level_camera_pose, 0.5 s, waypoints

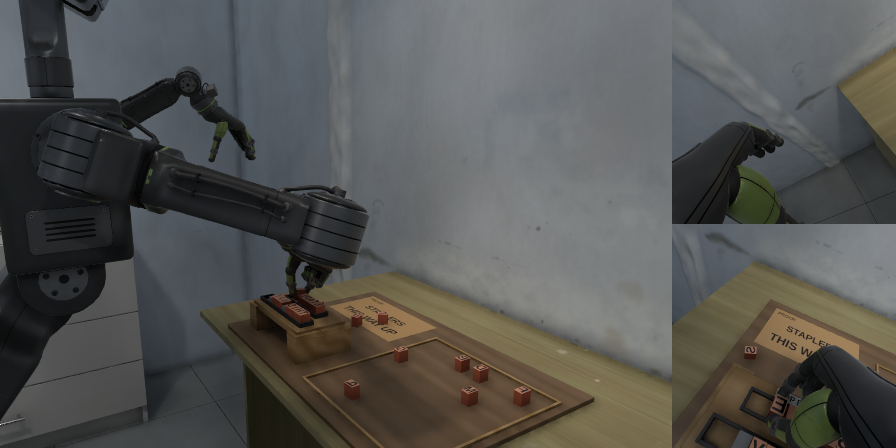R -80 359 1056, -28 93 22, 83 13 54, 8, tips 15 31 124, 16 63 125, 7 45 62, -10 43 56, -22 42 51. L -282 108 1430, -1 100 0, -81 -1 -59, 96, tips 15 12 123, 21 -106 124, 4 -106 125, -13 -107 122, -28 -104 102. Base. Camera 462, 0 20 98, 100 1 0
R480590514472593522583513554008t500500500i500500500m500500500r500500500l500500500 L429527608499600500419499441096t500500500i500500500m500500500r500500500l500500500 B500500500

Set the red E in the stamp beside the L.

R480591514478594526584504554000t502510498i500491498l501499500
